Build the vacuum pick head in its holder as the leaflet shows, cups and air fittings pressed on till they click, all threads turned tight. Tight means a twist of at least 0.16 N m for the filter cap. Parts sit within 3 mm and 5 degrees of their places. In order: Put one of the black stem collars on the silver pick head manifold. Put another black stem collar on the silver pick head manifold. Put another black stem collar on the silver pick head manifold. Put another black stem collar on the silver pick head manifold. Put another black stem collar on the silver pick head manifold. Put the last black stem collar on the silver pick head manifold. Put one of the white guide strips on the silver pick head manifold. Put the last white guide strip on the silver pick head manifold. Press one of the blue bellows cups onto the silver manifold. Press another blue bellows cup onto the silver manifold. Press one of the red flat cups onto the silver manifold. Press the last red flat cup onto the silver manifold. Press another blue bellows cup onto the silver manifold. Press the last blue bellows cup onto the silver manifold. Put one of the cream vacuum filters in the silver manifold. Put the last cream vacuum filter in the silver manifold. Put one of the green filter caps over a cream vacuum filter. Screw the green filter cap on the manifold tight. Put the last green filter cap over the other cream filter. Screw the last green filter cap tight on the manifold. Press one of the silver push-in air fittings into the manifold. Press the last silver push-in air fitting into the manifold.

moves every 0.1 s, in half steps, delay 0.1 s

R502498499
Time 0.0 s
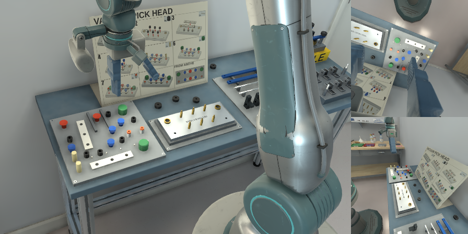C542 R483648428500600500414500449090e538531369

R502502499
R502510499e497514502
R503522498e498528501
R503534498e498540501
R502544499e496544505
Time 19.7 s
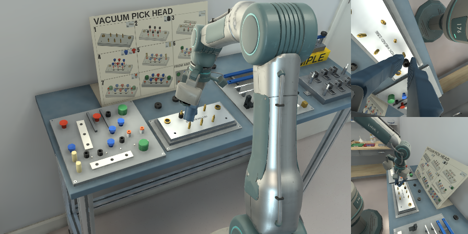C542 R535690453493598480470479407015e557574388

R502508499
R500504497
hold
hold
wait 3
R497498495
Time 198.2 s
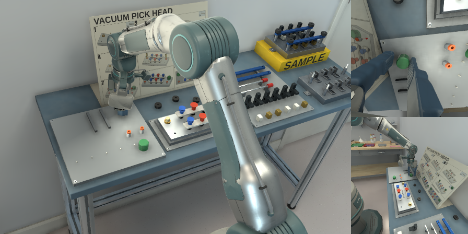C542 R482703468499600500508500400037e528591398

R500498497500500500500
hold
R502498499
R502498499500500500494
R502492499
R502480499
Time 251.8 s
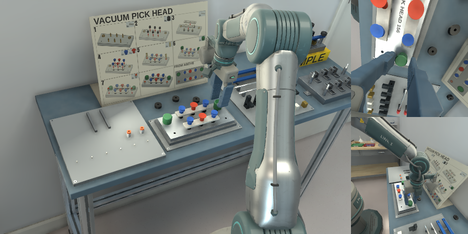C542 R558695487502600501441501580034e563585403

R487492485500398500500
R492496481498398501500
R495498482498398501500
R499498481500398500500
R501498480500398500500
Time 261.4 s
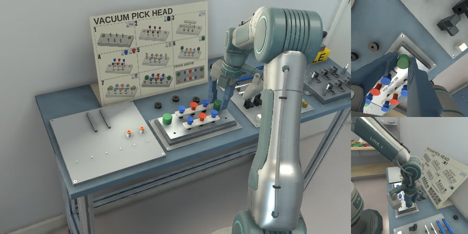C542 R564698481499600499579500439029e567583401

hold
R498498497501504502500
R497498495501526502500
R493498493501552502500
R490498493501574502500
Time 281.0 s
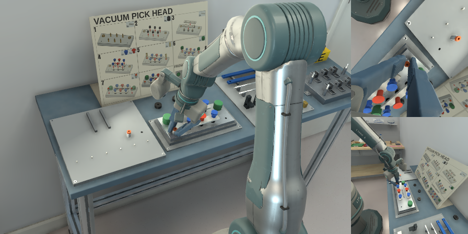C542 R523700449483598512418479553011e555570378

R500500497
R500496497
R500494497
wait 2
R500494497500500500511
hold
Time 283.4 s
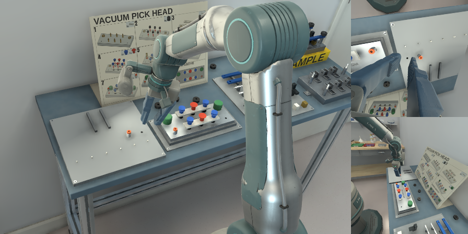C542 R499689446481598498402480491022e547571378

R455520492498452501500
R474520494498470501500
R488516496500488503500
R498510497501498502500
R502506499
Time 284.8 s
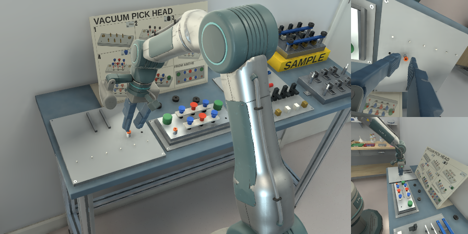C542 R488696445482598491413479456022e540576384

R499514498
R499522498
R498524497
R498520497
R499514498
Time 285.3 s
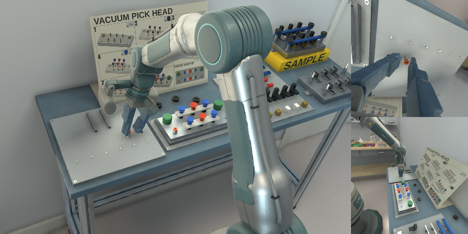C542 R487702444482598491413479456022e538579387

R502508499
R503504500
hold
R502500499
hold
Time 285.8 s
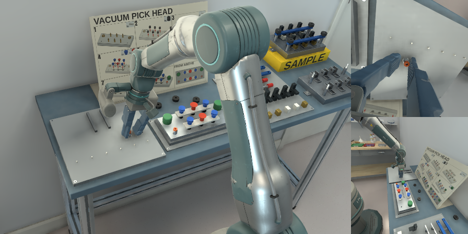C542 R487704445482598491413479456022e538579388

hold
R502498499498500501488
hold
hold
R500496497
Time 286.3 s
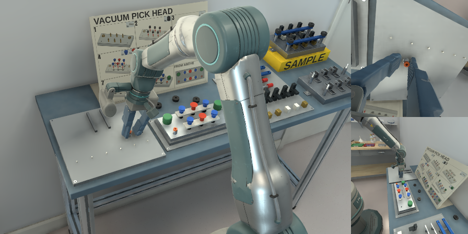C542 R488704445481598490413479456013e538579388

R500494497
R500484497
R503472500502500499497
R514456502
R532446507
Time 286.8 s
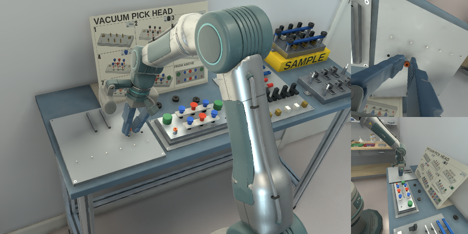C542 R489698445482598491413480456012e540577385

R560446516
R584452526
R598462528
R602468531500498497500
R605474531
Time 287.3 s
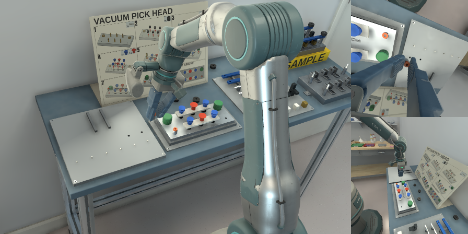C542 R508687451481598491413479456012e549573382

R605480531500500497500
R605484531
R605486531502500496500
R607492530
R605496531
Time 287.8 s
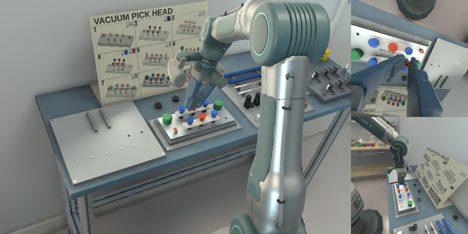C542 R540683461483598492413481455012e562572384

R605502531500500497500
R602510531
R587522527
R567532519502500496500
R539536510
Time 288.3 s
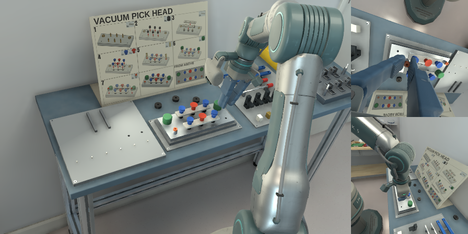C542 R563686468483598492413481455012e570575390

R514534502
R502528499
R500518497
R500510497
R499504498
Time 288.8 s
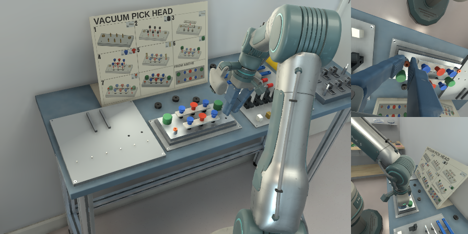C542 R567694469484598492412483455012e572578394

hold
hold
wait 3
R498496497
hold
hold
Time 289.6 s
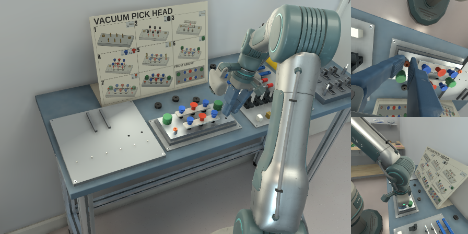C542 R566695469485599492412483455012e572578395

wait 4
R500504497501500494500
R500508500503502490500
R499506498504502492500
R500500497502500496500
R500498497
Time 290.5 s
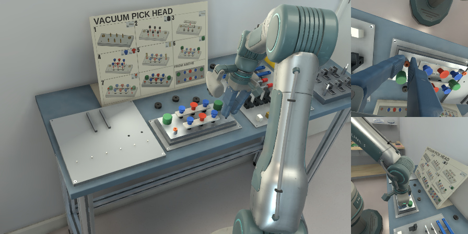C542 R566696470489599494411488455012e570578395

hold
hold
hold
R498500497
R498502497
R498506497
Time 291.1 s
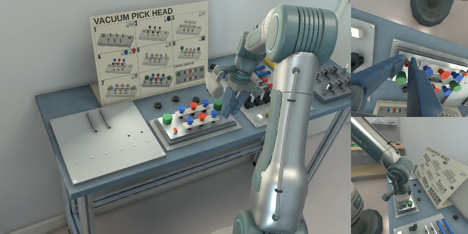C542 R566697469490599494411488455012e570578395

R499508498
hold
R500502497
hold
hold
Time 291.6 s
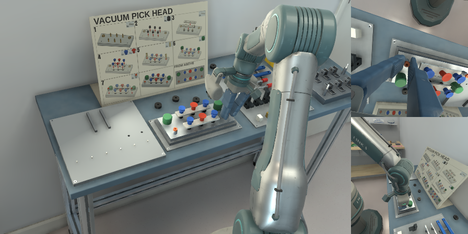C542 R566699469489599494411488455012e570579396

R500498497500498500494
R500500497
R500506497
R499510498
R500514497
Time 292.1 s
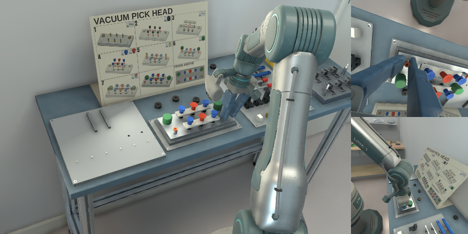C542 R566700469489599494412488454012e570579396

R500518497
R500520497
hold
hold
R499510496
R499502496
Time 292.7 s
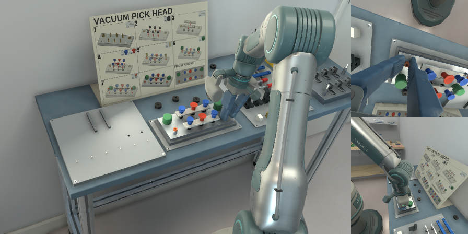C542 R566700470490599494412488454012e570580397

R499498496
R499494496
hold
hold
R499492496500502500518
hold
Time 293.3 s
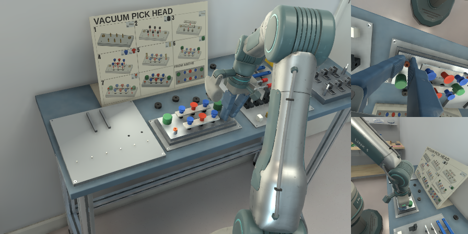C542 R566700470489599494412488454012e570579396

R500494497
hold
R499498498
R498494497
R498484497
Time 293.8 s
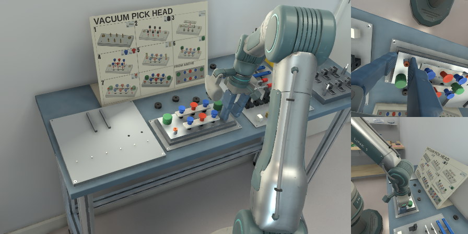C542 R566699469489599494411488455030e570579396

R500474497
R502460503502498499500
R501446509502498496500
R497440520502500496500
R490442531504500495500
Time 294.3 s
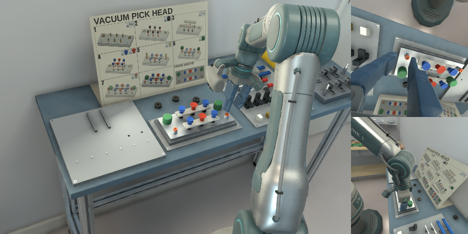C542 R566690471491599495412490454030e570577393

R488454538503500493500
R487466536503500493500
R488478531505500494500
R491484519505500494500
R497488510504500495500
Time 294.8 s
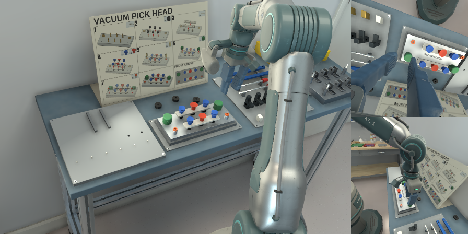C542 R563680481497600499411497454030e567578394

R498490504504500495500
R498494501
hold
hold
hold
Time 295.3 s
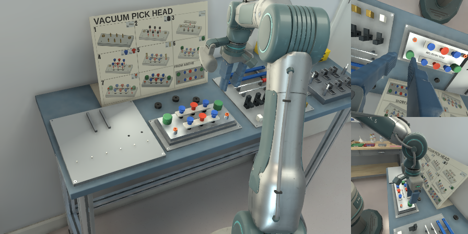C542 R563679482500600500411500454030e566578394

hold
hold
hold
hold
hold
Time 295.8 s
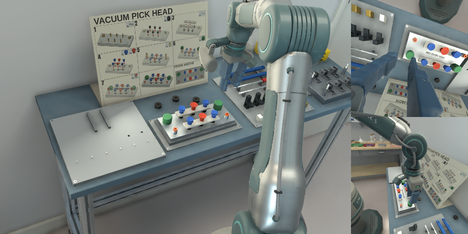C542 R563679482500600500411500454030e566578394

done
